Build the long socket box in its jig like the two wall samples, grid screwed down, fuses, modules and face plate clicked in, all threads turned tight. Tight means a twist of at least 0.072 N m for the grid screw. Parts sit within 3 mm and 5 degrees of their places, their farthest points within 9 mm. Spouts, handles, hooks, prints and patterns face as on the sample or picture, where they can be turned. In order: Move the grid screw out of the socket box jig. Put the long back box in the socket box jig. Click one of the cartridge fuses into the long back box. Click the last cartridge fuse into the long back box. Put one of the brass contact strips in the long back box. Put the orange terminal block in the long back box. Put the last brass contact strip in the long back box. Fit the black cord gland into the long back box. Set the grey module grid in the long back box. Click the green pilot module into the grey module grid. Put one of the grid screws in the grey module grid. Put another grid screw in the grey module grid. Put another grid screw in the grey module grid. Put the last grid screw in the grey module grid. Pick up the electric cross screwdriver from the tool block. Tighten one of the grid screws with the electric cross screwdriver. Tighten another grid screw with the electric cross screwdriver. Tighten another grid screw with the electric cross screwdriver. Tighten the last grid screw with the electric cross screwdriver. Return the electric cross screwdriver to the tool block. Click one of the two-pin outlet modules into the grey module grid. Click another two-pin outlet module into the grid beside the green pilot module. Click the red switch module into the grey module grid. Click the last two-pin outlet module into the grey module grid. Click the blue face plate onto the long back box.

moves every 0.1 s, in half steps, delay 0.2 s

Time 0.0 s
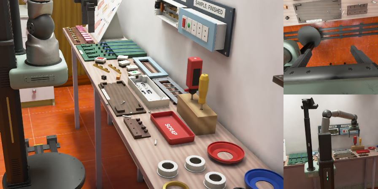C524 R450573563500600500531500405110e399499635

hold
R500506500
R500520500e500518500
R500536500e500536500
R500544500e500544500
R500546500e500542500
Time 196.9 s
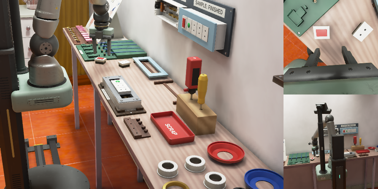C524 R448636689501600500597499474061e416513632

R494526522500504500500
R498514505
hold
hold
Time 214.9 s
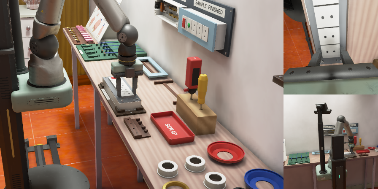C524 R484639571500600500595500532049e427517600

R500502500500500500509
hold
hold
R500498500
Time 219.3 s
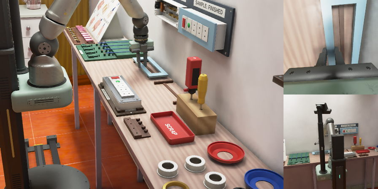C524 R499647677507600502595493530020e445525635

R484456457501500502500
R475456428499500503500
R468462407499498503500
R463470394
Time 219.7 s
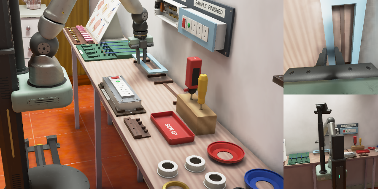C524 R498641673507600502595493530020e440521630

R463476390500500504500
R463482390
R463488390499500503500
R463490390499498503500
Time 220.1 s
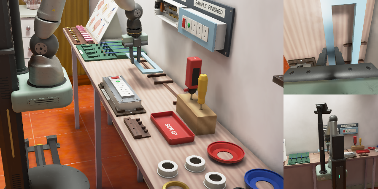C524 R491633652505600502595494531020e425514621

R463492390500498504500
R463494390
R463496390497500503500
R463498390497500503500
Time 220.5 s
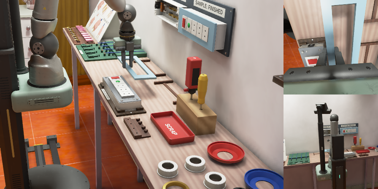C524 R483631628502600503595497531020e413511618

R464502392499500503500
R466504402499500503500
R473506418
R483510449499498503500
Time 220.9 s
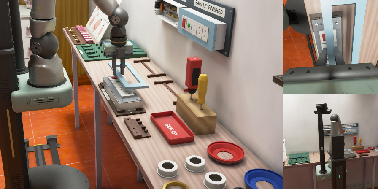C524 R473630600500600502595499531020e408511615

R493512477
R499508492
hold
hold
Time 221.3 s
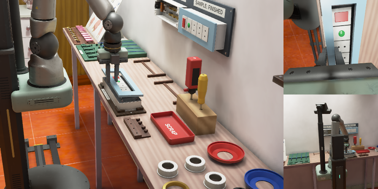C524 R469632588498600502595501532020e410511613

hold
R501502502
R503506501
R502508499
R502508499
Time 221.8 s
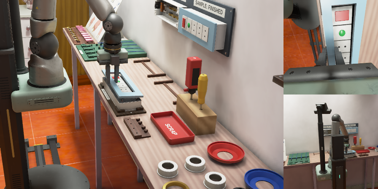C524 R469633588498600502595501532020e410511612

R498508501501500497500
R496506502500500496500
R494504502500500494500
R496508502501500491500
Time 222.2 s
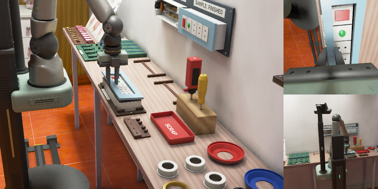C524 R469635587500600502595500532020e412511612

R500510500502500488500
R502506499501500491500
R502502499
hold
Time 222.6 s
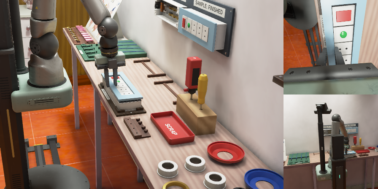C524 R469637588506600503594493532020e410511612

hold
hold
R500500500500500500540
R500500500500500500540
R500500500500500500524
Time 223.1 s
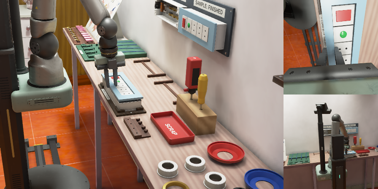C524 R469637588507600503594492532020e410511612

hold
R504498500
R517494504500500504500
R530492509497500508500
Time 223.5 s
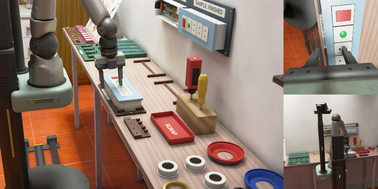C524 R469637588507600503594493532061e410511612

R540496514495500509500
R538504513497500508500
R522518506
R505524502
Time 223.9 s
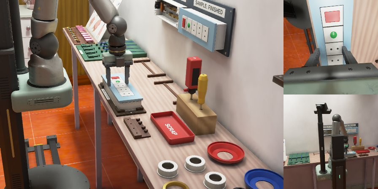C524 R475636590502600501595498532061e414512611

R498522501500500500500
R500526500
hold
hold
hold
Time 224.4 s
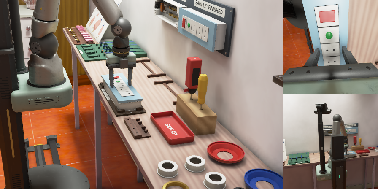C524 R478637590500600500595500532061e419513610

R500508500
R500492500
R500488500
R498490501
R500478500
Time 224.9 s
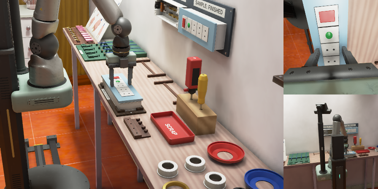C524 R478637590500600500595500532061e418513610

R500460500
R500444500
R500436500
R500444500
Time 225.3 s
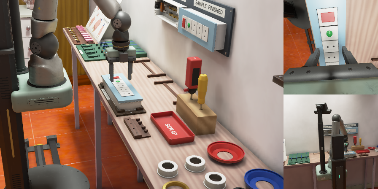C524 R477631590500600500595500532061e414512612

R500458500
R500478500
hold
hold
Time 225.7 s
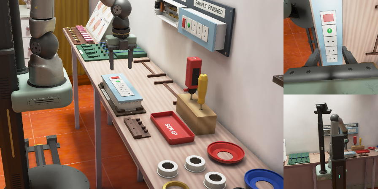C524 R477618590500600500595500532061e406510615

hold
hold
hold
hold
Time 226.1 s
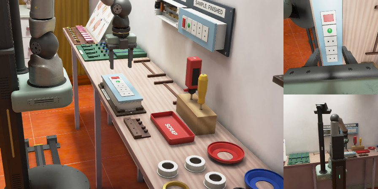C524 R477618590500600500595500532061e406510616

hold
hold
hold
hold
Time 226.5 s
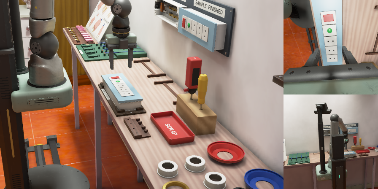C524 R477618590500600500595500532061e406510616

done
